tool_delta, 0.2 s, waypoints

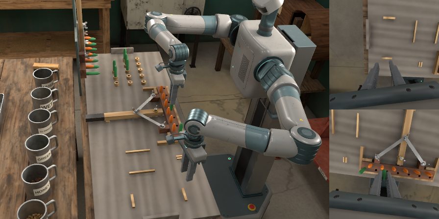R 121 1027 1297, -1 100 0, -20 -1 98, 15. L 168 1024 861, 0 100 1, -39 -1 92, 34. Base. Camera 1204, 5 64 77, 100 -8 0

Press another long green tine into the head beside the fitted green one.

R479468528501500500485 L500500500 B500500500
